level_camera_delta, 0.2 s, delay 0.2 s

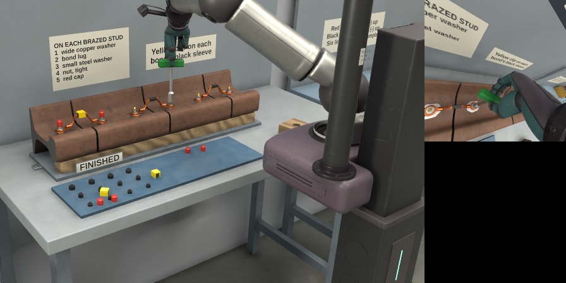R -105 496 1682, 0 100 -1, -13 1 99, 14, tips 14 33 124, 24 61 125, 6 62 125, -10 43 56, -22 42 51. Base. Camera 1539, 2 41 91, 100 -4 0

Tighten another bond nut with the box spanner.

R499503500502559499486t505531486i498484494m499486494r500500500l500500500 B500500500
